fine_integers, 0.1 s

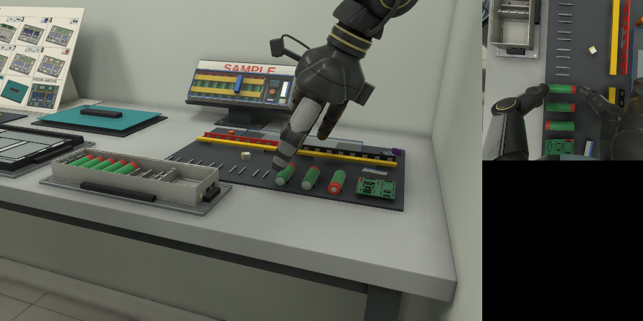R 788 35 55, -30 27 -91, 69 73 -1, 49, tips 0 -37 176, 30 124 157, 0 35 178, -30 125 157. Base. Camera 467 -522 269, 37 86 -34, 92 -39 2
78813,3468,5536,-10170,-25481,-2057,4905,0,-3722,17581,3034,12422,15730,0,3513,17813,-3034,12476,15691,0,0,0

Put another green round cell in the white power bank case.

78921,3555,4649,-10256,-25440,-2198,4909,0,-3746,17580,3034,12448,15706,0,3516,17818,-3034,12441,15747,-12,4,3
